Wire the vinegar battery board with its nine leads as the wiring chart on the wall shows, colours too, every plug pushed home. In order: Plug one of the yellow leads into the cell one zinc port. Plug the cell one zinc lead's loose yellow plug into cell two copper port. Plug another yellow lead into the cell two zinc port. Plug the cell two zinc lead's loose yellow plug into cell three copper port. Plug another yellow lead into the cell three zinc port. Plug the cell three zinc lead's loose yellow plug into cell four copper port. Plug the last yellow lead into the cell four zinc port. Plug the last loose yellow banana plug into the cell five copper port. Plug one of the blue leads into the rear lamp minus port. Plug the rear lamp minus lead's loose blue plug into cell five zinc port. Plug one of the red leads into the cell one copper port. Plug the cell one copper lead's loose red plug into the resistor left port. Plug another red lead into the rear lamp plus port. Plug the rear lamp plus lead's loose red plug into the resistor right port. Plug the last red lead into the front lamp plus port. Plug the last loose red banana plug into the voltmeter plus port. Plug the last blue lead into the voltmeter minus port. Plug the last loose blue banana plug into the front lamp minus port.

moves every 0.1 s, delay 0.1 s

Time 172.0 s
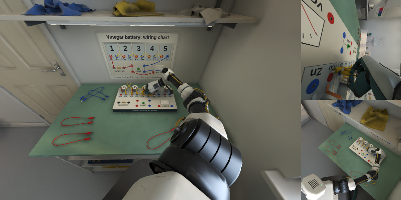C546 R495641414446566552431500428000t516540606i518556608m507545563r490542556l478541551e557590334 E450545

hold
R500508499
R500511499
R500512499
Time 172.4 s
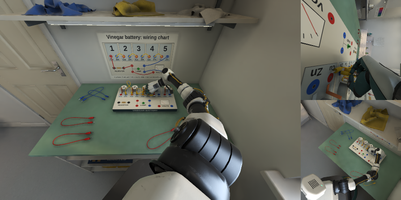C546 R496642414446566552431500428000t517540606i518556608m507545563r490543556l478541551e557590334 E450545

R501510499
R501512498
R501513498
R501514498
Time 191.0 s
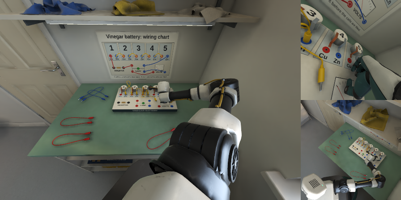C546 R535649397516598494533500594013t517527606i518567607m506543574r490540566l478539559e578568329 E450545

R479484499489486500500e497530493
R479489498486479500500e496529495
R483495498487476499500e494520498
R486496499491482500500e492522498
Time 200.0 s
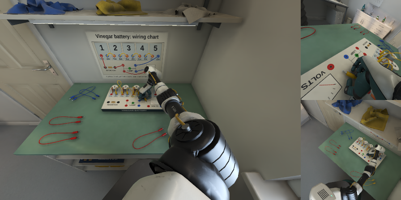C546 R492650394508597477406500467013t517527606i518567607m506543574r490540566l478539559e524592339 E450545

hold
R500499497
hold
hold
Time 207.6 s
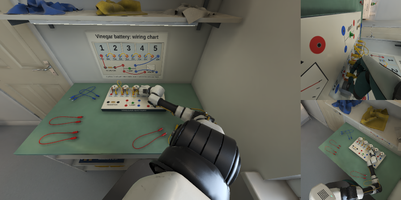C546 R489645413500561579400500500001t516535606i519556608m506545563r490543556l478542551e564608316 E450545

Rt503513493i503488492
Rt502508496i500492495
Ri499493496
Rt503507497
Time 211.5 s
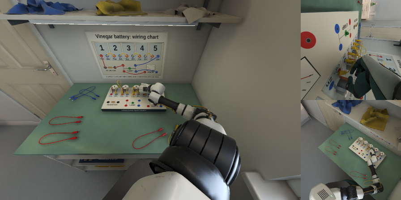C546 R489640414500561579400500500000t518535606i519556608m507544574r490540566l479539560e566605318 E450545

R499501499t500503500i501495500
R500503499t500503500
R500503499t500503500
R500502499t500504500
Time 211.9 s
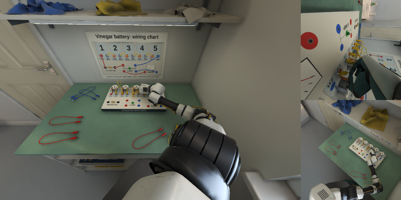C546 R489641414500561579400500500000t518538607i519551608m507544574r490540566l479539560e565605317 E450545

R499502499t500505499
R499501498t500503498i500497498r500500499l500500499
Rm500500497r500500497l500500498
Rl500500497
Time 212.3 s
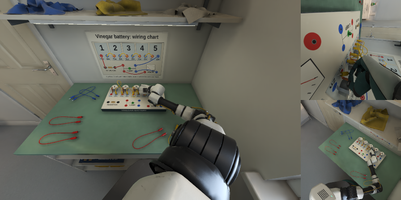C546 R489643414500561579400500500000t517540607i519551608m507544574r490540566l479539559e564607317 E450545

Rm500500497r500500497
Rm500500497r500500497l500501498
R500499499r500501498l500501498
R500500499m500500498r500501498
R500502499t501502499
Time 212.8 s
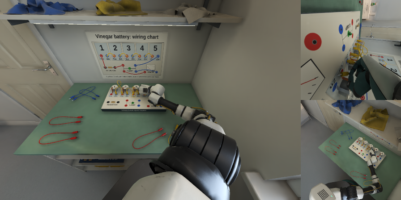C546 R489643414500561579400500500000t517540606i519551608m507544569r490541561l478540555e564607317 E450545

R499502499i501498499
R499501499
Rt500501499
R500499499
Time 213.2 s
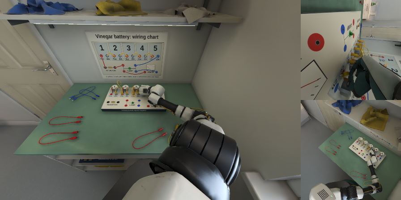C546 R489644414500561579400500500000t518540606i520551608m507544569r490541561l478540555e564607316 E450545

hold
hold
hold
hold
hold
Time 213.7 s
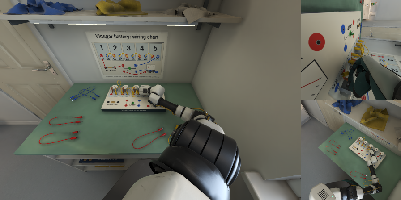C546 R489644414500561579400500500000t517539606i520551608m507544568r490541561l478540555e564608316 E450545

hold
Rt500499499i500502499m500500501r500500501l501500501
Rt500494501i499509500m500500503r500500502l501499502
Rt500490501i499513500m500500505l500499504
Rt500491502i498511500m500500505r500500502
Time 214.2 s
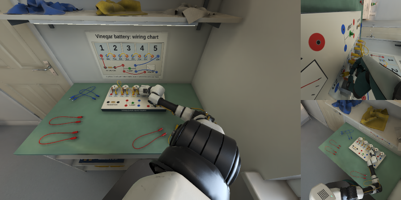C546 R489644414500561579400500500000t517536606i520556608m507544571r490541562l479539557e564608316 E450545

Rt500495500r500500502
Rr500500502
Rt500500499r500500502
hold
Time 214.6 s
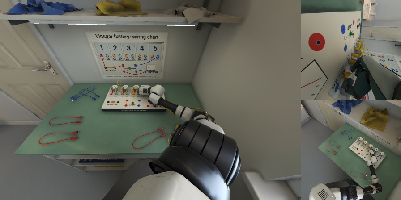C546 R489644414500561579400500500010t517529607i518565607m507544575r490541565l478539559e564608316 E450545

Rr500499501
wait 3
R499497499
hold
R500494498
R500491497
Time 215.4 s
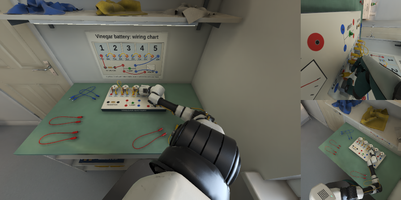C546 R489644414500561579400500500010t517529606i518565607m507544575r490540566l478539559e564607316 E450545

R499489497
R499490498
hold
R500497499
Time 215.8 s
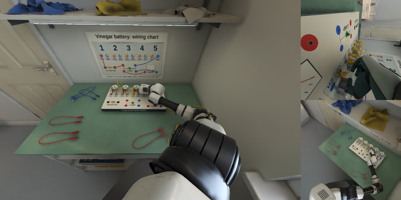C546 R489641413500561579400500500010t517529606i518565607m507544575r490540566l478539559e566605317 E450545

hold
hold
R500497499t500499500i500501500
R500495499
R499491499499499500500
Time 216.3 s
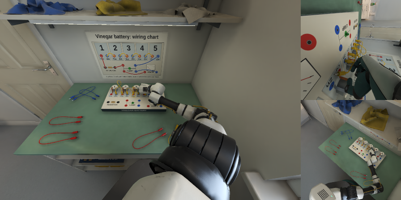C546 R489640413500561579400500500011t517529606i518565607m507544575r490540566l478539559e566605318 E450545

R498487500496498499500
R498487501491496498500
R498490502485494497500
R498492503480492496500
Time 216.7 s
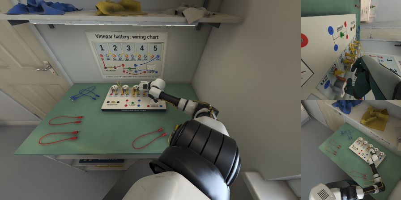C546 R488636414498568573400502496011t517528606i518566607m507544575r490540566l478539559e567599321 E450545

R496492503477490496500
R495493502477489496500
R494494502477489497500
R494494502478490497500
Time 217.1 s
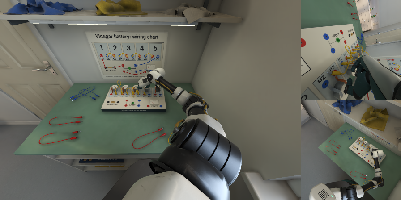C546 R487635415494588548402504480011t517528606i518566607m507544575r490540566l478539559e557596330 E450545

R494496502480491496500
R495497501482492496500
R496499500485494497500
R498501499490496498500
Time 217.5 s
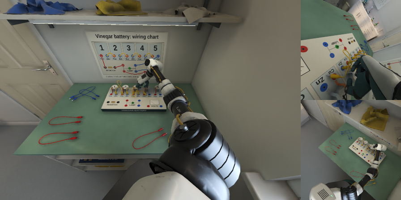C546 R485634415493598521406501467011t517528606i518566607m507544575r490540566l478539559e533593338 E450545

R499503498495498498500
R501503497498499499500
hold
hold
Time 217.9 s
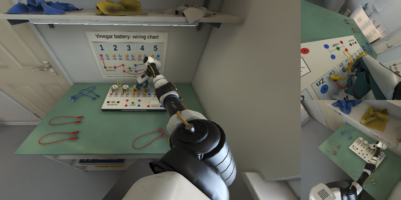C546 R485636415494599513407499464011t517528606i518566607m507544575r490540566l478539559e521585342 E450545

hold
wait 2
R501497496
R501497495
hold
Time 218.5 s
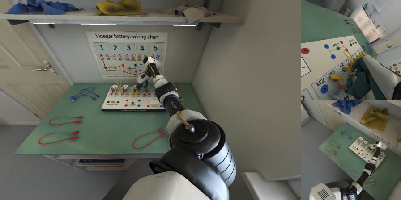C546 R485636415494599513407499464011t517528606i518566607m507544575r490540566l478539559e521585342 E450545

hold
hold
R504500495500500499500
R508503493499499499500
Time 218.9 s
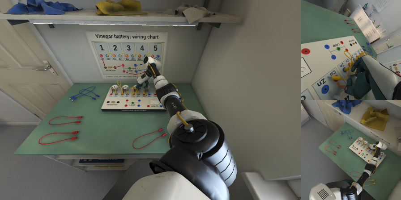C546 R485636415494599513407500464011t517528606i518566607m507544575r490540566l478539559e522586342 E450545

R513511490
R514517490499498500500
R510520492
R503517495
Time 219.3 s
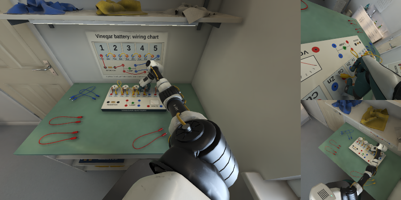C546 R490642412495599511407500462011t517528606i518566607m507544575r490540566l478539559e526590340 E450545

R500513497
R500506498
R500502497
R501501497
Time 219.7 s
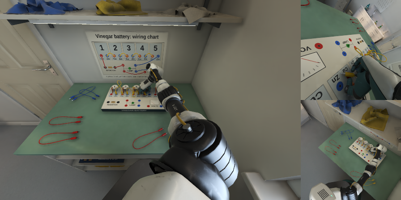C546 R490648412495599511407500462011t517528606i518566607m507544575r490540566l478539559e525589340 E450545

R501500497
hold
hold
Rt500505500i500495500
hold
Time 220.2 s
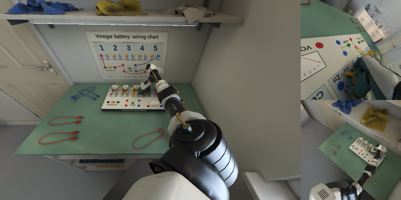C546 R490649412495599511407500462011t517529606i518565607m507544575r490540566l478539559e524589340 E450545

Ri500495500
Ri500495500
Rt500501500i500495500
Rt500498500i500499500
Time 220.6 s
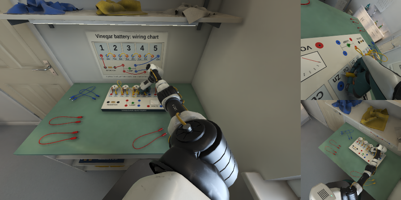C546 R490649412495599511407500462004t517533607i518559608m507544575r490540566l478539559e524589340 E450545

Rt501501498i501497498m500500499r500500499
Rt501506496i501494496m500500497r500500497l501500497
Rt501509495i502492495
Rm500500497r500500497
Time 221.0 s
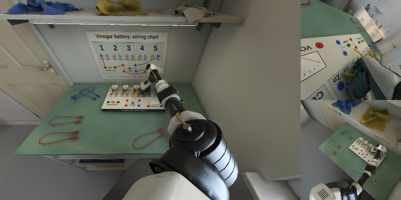C546 R490649412495599511407500462002t518534605i519557607m507544573r490540564l479539558e524589340 E450545

Rt500509497i501491497m500500497r500500497l501501498
Rm500500497r500500497l501501498
Rm500500497r500500497l500500498
Rt501509495i502491495m500500497r500500497l500500498
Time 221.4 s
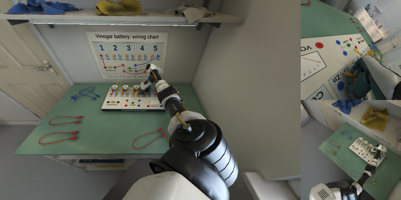C546 R490649412495599511407500462001t518534606i519556608m507544569r490540560l479540555e524589340 E450545

hold
R500497497t501514492i502488492m500500497r500501498l500501498
R500495497i502487492m500500497
R500492497t501516492i501486492
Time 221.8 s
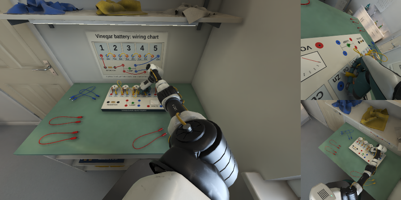C546 R490649412495599511407500462001t518534606i522556607m507544565r491540558l479540552e524589340 E450545

R501488497m500501498r499501499l500501499
R502485498502501500500
R501484497506503501500
R501485497510505502500t503515491r500502499
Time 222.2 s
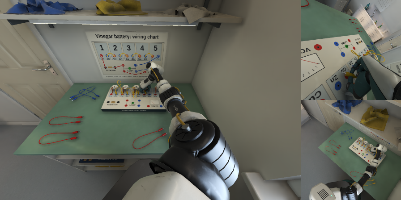C546 R490644412495599514407501463001t517535606i519556608m507545563r490541557l478542551e527591340 E450545

R501487496514507503500
R501488496517509504500
R500488496519510504500
R499488497522511505500
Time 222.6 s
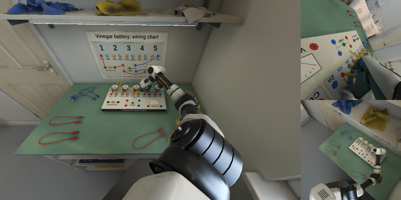C546 R490640412494594535403504474001t518535606i519556608m507545563r490543556l478542551e547596333 E450545

R498489497524512505500
R497491497524512505500
R496497497521510505500
R496505498518508505500
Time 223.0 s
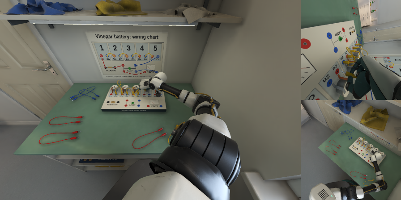C546 R490635412498577564400503492001t518535606i519556608m507545563r490543556l478542551e567592327 E450545

R497512499512505503500
R499514499506503501500
R500510500
R500506499
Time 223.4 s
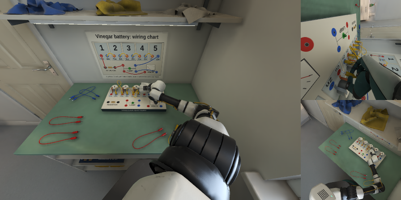C546 R489640413499567574400500499001t518535606i519556608m507545563r490543556l478542551e567601320 E450545

R500502499501500500500
hold
hold
R499498499
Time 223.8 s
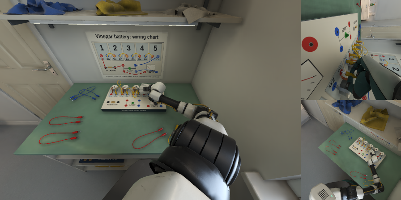C546 R489642413499567575400500499001t518535606i519556608m507545563r490543556l478542551e567603319 E450545

hold
R499499502
R499500506
R498501507
R497501505
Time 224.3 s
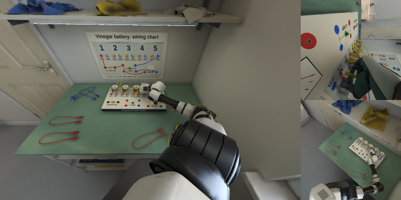C546 R489642415499567575400500499001t518535606i519556608m507545563r490543556l478542551e565604319 E450545

R497501503
R497501503
R498501503t501516491i503485491
R498500504
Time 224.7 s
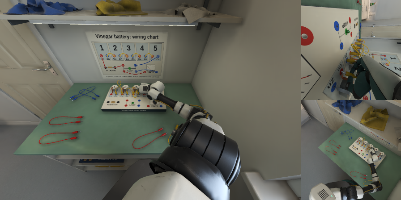C546 R488643417499567575400500499001t518535606i519556608m507545563r490543556l478542551e562606319 E450545

R497500503
R497501502
R498501502
R498501503
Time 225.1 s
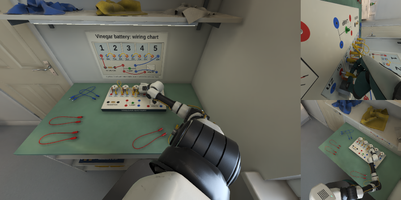C546 R487644418499567575400500499001t518535606i519556608m507545563r490543556l478542551e559607320 E450545

R499503502
R499504501
R500503499
R500502497
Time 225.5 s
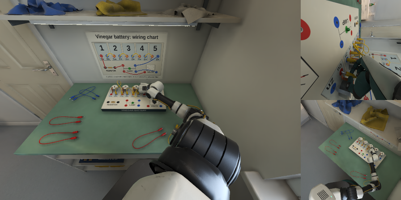C546 R487644419498566575400499498001t517535606i519556608m507545563r490543556l478542551e558608321 E450545

R501500496
R501498494
R501497493
R501497493
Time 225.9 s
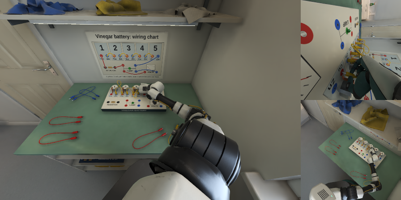C546 R488644417499567574400499499001t517535606i519556608m507545563r490543556l478542551e560607319 E450545

R502498493
R502498492
R502499492
R502500493
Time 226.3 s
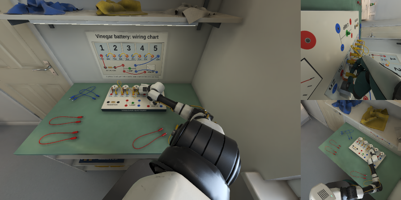C546 R488644415499566575400500499001t517535606i519556608m507545563r490543556l478542551e563606319 E450545

R502500495
hold
Ri503484489
hold
Rt503518489i504482488
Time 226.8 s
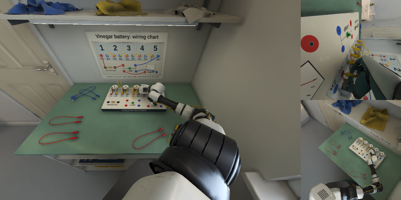C546 R488644414499566575400499499001t517535606i519557609m507545563r490543556l478542551e564606318 E450545

R502501497t504523484i505477483
R502504497t504524484i506477482
R502506498
R502508498
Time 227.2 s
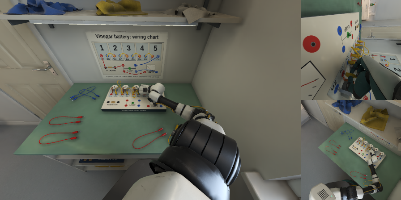C546 R489645414499566575400499499001t517535607i518557609m507545563r490543556l478542551e564606318 E450545

R502507498t504524483i506476481
R502509497
R502512497
R502513497
